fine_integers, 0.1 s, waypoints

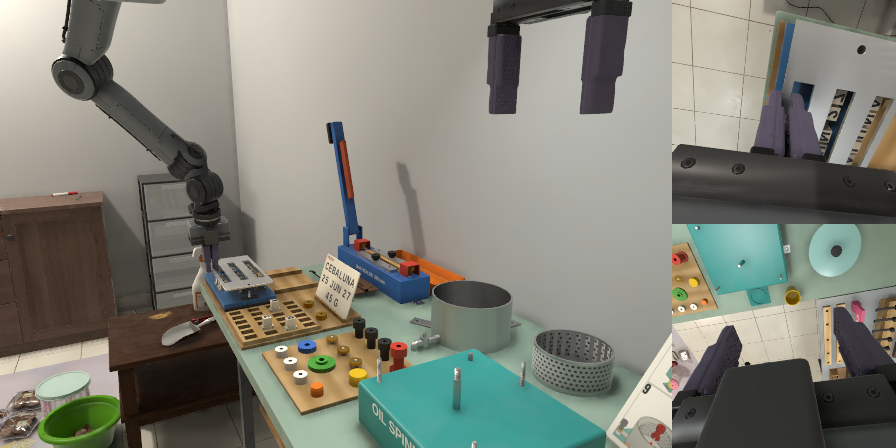R 339 -412 460, 0 0 -100, 0 -100 0, 94. L 184 469 72, 3 15 -99, 100 1 3, 8. Base. Camera -26 -740 455, 41 88 -23, 90 -43 -2
33946,-41238,45968,-31411,-9,-3,9400,18364,46936,7219,-21484,-21682,-1900,776,0,0,0

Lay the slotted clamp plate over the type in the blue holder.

33947,-41249,45975,-31411,-8,-3,9400,18298,46858,6819,-21583,-21622,-1799,0,12,-38,0
